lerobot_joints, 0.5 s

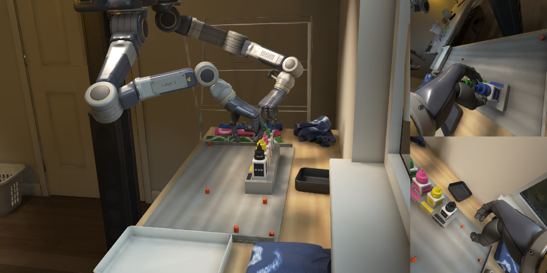R joints 85 53 -91 106 52 -62 4, 464 -298 226, 0 0 -100, 97 26 0, 37, tips 15 21 124, 24 72 125, 6 73 125, -10 40 66, -21 39 59. L joints 17 67 -89 45 107 -87 -113, 493 85 151, 1 1 -100, 73 69 1, 37, tips 15 -21 124, 24 -73 125, 6 -73 125, -10 -40 63, -22 -40 56. Torso joints 735. Base. Camera 652 -1601 674, -22 92 -32, 97 22 -5
{"right_j1.pos": 84.9, "right_j2.pos": 53.3, "right_j3.pos": -91.0, "right_j4.pos": 106.3, "right_j5.pos": 51.6, "right_j6.pos": -61.9, "right_j7.pos": 4.4, "right_grip.pos": 38, "right_thumb_x.pos": 14.7, "right_thumb_y.pos": 21.0, "right_thumb_z.pos": 124.3, "right_index_x.pos": 24.2, "right_index_y.pos": 72.4, "right_index_z.pos": 125.0, "right_middle_x.pos": 5.9, "right_middle_y.pos": 72.8, "right_middle_z.pos": 125.4, "right_ring_x.pos": -9.7, "right_ring_y.pos": 40.2, "right_ring_z.pos": 66.1, "right_little_x.pos": -21.5, "right_little_y.pos": 38.7, "right_little_z.pos": 59.5, "left_j1.pos": 17.2, "left_j2.pos": 66.7, "left_j3.pos": -88.9, "left_j4.pos": 44.5, "left_j5.pos": 107.1, "left_j6.pos": -87.1, "left_j7.pos": -113.0, "left_grip.pos": 39, "left_thumb_x.pos": 15.0, "left_thumb_y.pos": -20.5, "left_thumb_z.pos": 124.3, "left_index_x.pos": 24.0, "left_index_y.pos": -72.7, "left_index_z.pos": 125.3, "left_middle_x.pos": 6.2, "left_middle_y.pos": -73.0, "left_middle_z.pos": 124.8, "left_ring_x.pos": -9.9, "left_ring_y.pos": -40.2, "left_ring_z.pos": 62.5, "left_little_x.pos": -21.5, "left_little_y.pos": -39.6, "left_little_z.pos": 56.4, "t1.pos": 734.7, "forward.pos": 0.0, "left.pos": 0.0, "turn_left.pos": 0.0}

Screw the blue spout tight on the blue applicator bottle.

{"right_j1.pos": 84.9, "right_j2.pos": 53.3, "right_j3.pos": -91.0, "right_j4.pos": 106.2, "right_j5.pos": 51.6, "right_j6.pos": -61.9, "right_j7.pos": 4.4, "right_grip.pos": 38, "right_thumb_x.pos": 14.6, "right_thumb_y.pos": 21.2, "right_thumb_z.pos": 124.3, "right_index_x.pos": 24.2, "right_index_y.pos": 72.3, "right_index_z.pos": 125.0, "right_middle_x.pos": 5.9, "right_middle_y.pos": 73.5, "right_middle_z.pos": 125.4, "right_ring_x.pos": -9.8, "right_ring_y.pos": 40.3, "right_ring_z.pos": 65.6, "right_little_x.pos": -21.3, "right_little_y.pos": 38.7, "right_little_z.pos": 59.6, "left_j1.pos": 41.5, "left_j2.pos": 61.5, "left_j3.pos": -96.5, "left_j4.pos": 76.4, "left_j5.pos": 91.9, "left_j6.pos": -51.7, "left_j7.pos": -52.5, "left_grip.pos": 39, "left_thumb_x.pos": 15.2, "left_thumb_y.pos": -20.0, "left_thumb_z.pos": 124.3, "left_index_x.pos": 24.0, "left_index_y.pos": -72.8, "left_index_z.pos": 125.3, "left_middle_x.pos": 6.3, "left_middle_y.pos": -73.0, "left_middle_z.pos": 124.8, "left_ring_x.pos": -9.9, "left_ring_y.pos": -40.0, "left_ring_z.pos": 65.5, "left_little_x.pos": -21.1, "left_little_y.pos": -39.2, "left_little_z.pos": 59.2, "t1.pos": 735.0, "forward.pos": 0.0, "left.pos": 0.0, "turn_left.pos": 0.0}
